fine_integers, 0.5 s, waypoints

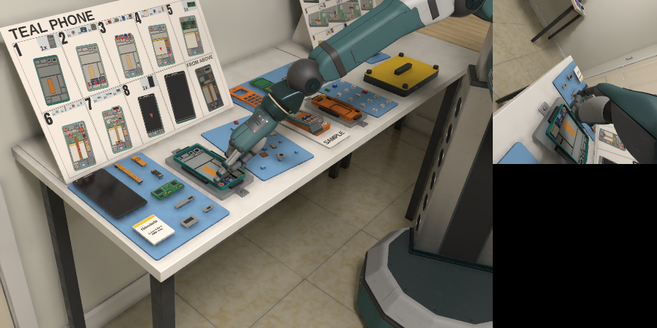R 489 -650 859, -16 -33 -93, 86 -52 3, 0, tips 33 78 95, 29 110 121, 5 40 64. Base. Camera 1373 -426 1507, -80 -18 -58, -27 96 7
48895,-64963,85923,25260,14161,-4560,0,3279,7818,9466,2870,10971,12143,513,4025,6411,0,0,0

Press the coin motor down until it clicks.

48041,-63571,84275,27667,10961,-1725,0,3259,7803,9446,2864,10965,12147,503,3944,6426,0,0,0
